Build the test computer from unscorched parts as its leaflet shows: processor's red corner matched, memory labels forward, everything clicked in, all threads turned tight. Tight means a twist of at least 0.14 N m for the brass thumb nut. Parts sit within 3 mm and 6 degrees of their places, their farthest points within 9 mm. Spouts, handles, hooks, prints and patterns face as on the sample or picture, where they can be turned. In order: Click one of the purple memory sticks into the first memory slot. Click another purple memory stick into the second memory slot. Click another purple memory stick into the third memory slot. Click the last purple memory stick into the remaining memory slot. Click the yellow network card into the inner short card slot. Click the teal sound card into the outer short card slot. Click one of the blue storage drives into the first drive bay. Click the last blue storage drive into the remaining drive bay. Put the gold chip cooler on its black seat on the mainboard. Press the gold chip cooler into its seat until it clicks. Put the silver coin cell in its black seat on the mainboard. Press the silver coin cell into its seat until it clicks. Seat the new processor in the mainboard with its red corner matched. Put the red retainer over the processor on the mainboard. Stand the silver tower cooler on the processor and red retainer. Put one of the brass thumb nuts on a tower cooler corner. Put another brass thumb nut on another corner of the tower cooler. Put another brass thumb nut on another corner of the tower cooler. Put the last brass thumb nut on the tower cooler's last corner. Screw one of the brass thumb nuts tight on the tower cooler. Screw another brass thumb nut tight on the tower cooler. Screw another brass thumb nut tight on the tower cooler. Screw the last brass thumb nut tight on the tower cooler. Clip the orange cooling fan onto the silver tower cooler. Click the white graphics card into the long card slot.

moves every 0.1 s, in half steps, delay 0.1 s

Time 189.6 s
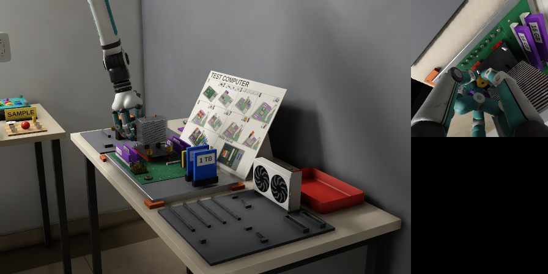C517 R438621639522597486536479409021t500484647i516496650m487483593r488512650l484495647e395464627

hold
R499504502500498500500
R500512504
R499516502502498501500
R500514500
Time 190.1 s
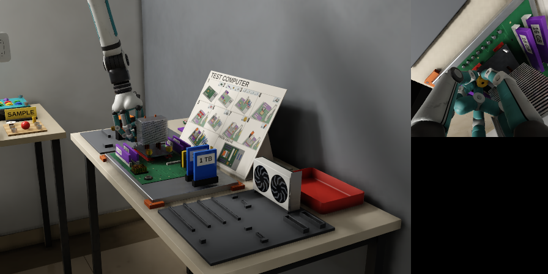C517 R438623640522597487537479409021t500484647i516496650m487483593r488512650l484495647e395467628

R499508497
R499502497500500500500
hold
hold
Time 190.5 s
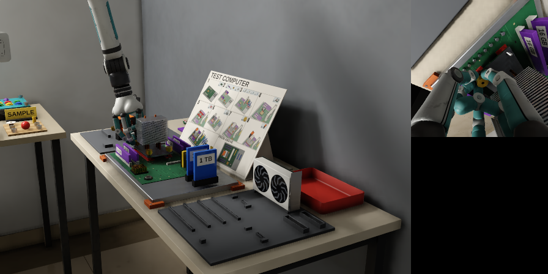C517 R438625640522597487537479409021t500484647i516496650m487483593r488512650l484495647e396468628

Ri506498500r497505501
hold
Ri505498500r497505500
Ri505497500r497505500
